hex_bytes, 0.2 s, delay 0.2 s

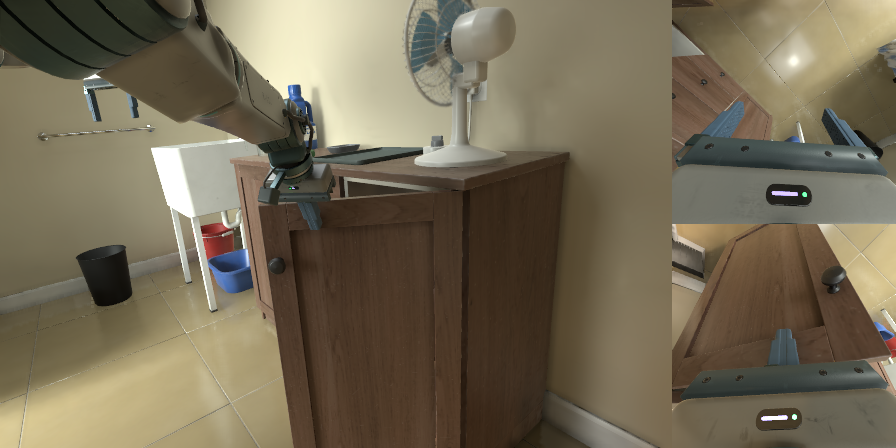R -56 183 670, 16 87 47, -95 0 32, 0. L -618 -65 1076, 0 100 0, -99 0 16, 110. Camera 922, -2 27 96, 100 9 0

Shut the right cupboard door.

63D83D93189D74C8CDFFF800800800800800800000
